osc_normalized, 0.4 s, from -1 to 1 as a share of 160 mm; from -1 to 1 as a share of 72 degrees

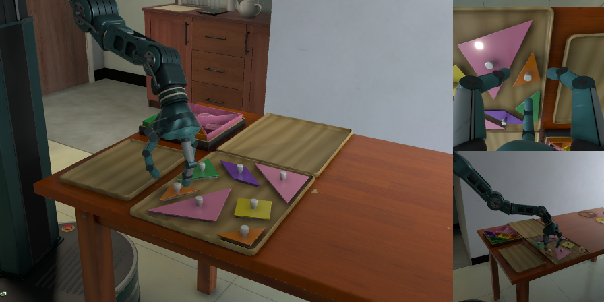R 525 -297 62, 0 0 -100, -70 71 0, 71, tips 0 -44 153, 38 22 153, -38 22 153. Base. Camera 828 -1194 530, -19 90 -40, 97 23 4

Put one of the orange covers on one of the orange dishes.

[0.002, 0.002, -0.046, 0.000, 0.000, 0.000, 0.23, 0.000, 0.041, 0.001, -0.035, -0.023, -0.002, 0.037, -0.021, -0.006, 0.000, 0.000, 0.000]
